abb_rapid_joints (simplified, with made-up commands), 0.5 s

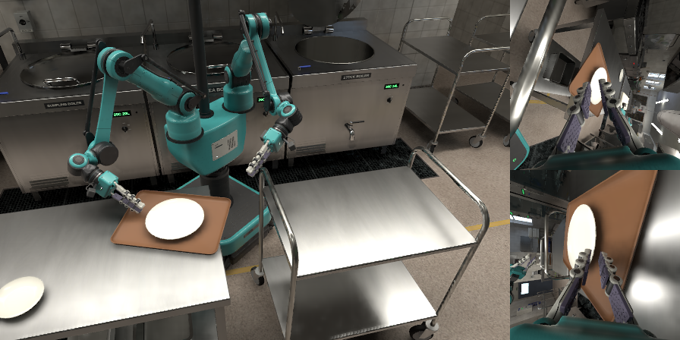R joints 87 47 155 58 105 -14, 260 -599 786, 80 30 -51, -45 -25 -86, 17. L joints -25 37 135 57 69 23, 522 -270 895, 0 -86 -51, 18 -50 85, 17. Torso joints 27. Camera 1221 -1054 1699, -52 60 -61, 75 66 0
T_ROB_R: MoveAbsJ [87.2,46.8,154.8,57.9,105.3,-13.5], v10, fine, tool0;
T_ROB_R: g_MoveTo 16.9;
T_ROB_L: MoveAbsJ [-24.7,36.5,135.2,57.3,69.0,23.4], v10, fine, tool0;
T_ROB_L: g_MoveTo 17.3;
Set_torso [26.6];

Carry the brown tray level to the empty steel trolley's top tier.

T_ROB_R: MoveAbsJ [86.0,37.1,149.7,46.7,94.1,-20.6], v100, fine, tool0;
T_ROB_L: MoveAbsJ [-29.7,38.7,132.5,48.0,68.2,6.9], v80, fine, tool0;
